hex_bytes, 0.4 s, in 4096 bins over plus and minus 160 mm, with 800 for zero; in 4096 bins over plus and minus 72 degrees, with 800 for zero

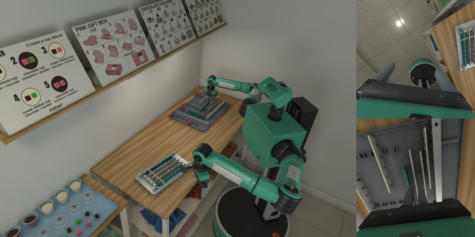R 305 1259 1995, 0 100 0, 83 0 -55, 12. L 124 1009 845, 0 100 0, -25 0 97, 110. Base. Camera 1329, 1 59 81, 100 -2 0

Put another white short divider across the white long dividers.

7FD7FF817800800800E3F800800800800800800000800800800
